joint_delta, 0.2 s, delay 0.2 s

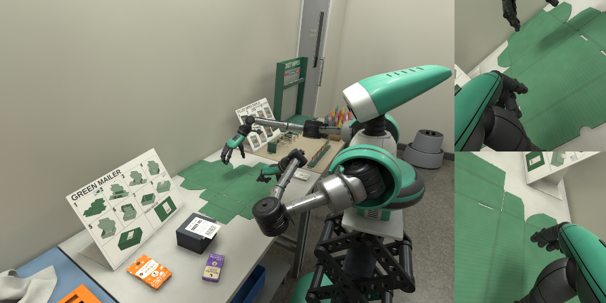R joints 78 25 -61 57 89 -69 -42, 646 -102 115, 1 0 -100, 42 91 0, 96, tips 15 -12 123, 21 106 124, 4 106 125, -13 107 122, -28 104 102. L joints 66 36 -78 132 24 -95 80, 405 13 98, 12 -3 -99, -99 9 -12, 71, tips 15 12 123, 15 -104 124, 6 -43 78, -10 -40 70, -21 -39 62. Torso joints 265. Base. Camera 54 990 758, 46 -78 -43, -86 -50 -1

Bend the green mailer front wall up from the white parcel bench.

R499486499480500503487483t500514501i500485501m500487500r500486500l500491505 L494495492496489502504481t500486501i500513500m500500496r500500495l500500497 B500500500
